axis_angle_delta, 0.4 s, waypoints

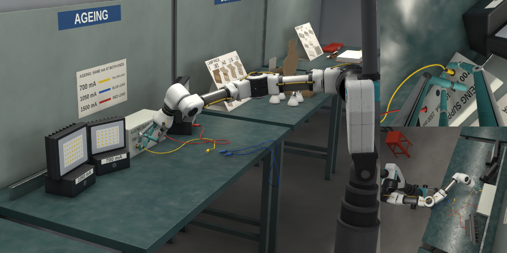R 884 -38 38, 52 -11 -85, 83 -19 53, 48, tips 0 53 154, 16 10 199, -17 10 199. Base. Camera 248 2017 811, 20 -93 -30, -98 -21 1

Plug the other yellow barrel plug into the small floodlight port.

position: -0.9 0.2 1.4; rotation: -0.81 -0.20 -0.55 0.2; gripper: 4.7; thumb: 0.0 -0.1 0.0; index: -0.1 -0.1 0.0; middle: 0.2 -0.1 0.0
base: 0.0 -0.1 0.0
